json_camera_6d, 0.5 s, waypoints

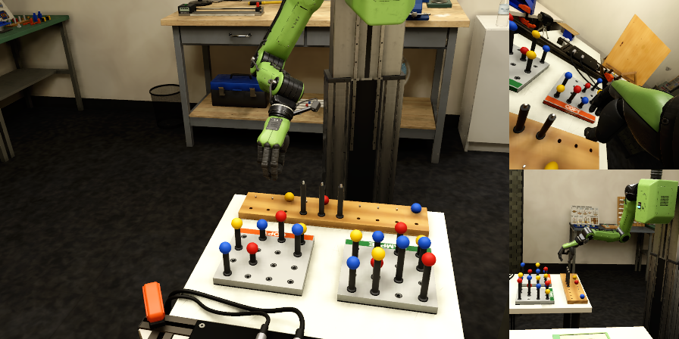R 53 5 1266, -2 94 33, -41 30 -86, 32, tips 15 23 124, 23 70 125, 6 71 125, -10 41 66. Camera 742, -5 -88 -47
{"arm": {"position": [0.053, 0.005, 1.266], "rotation": [0.911, 0.155, -0.383, -0.413, 0.297, -0.861], "gripper": 0.032, "thumb": [0.015, 0.023, 0.124], "index": [0.023, 0.070, 0.125], "middle": [0.006, 0.071, 0.125], "ring": [-0.010, 0.041, 0.066]}}

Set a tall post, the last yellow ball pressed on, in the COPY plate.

{"arm": {"position": [0.091, -0.026, 1.314], "rotation": [0.958, 0.092, -0.272, -0.287, 0.321, -0.903], "gripper": 0.032, "thumb": [0.015, 0.023, 0.124], "index": [0.023, 0.070, 0.125], "middle": [0.006, 0.070, 0.125], "ring": [-0.010, 0.041, 0.066]}}
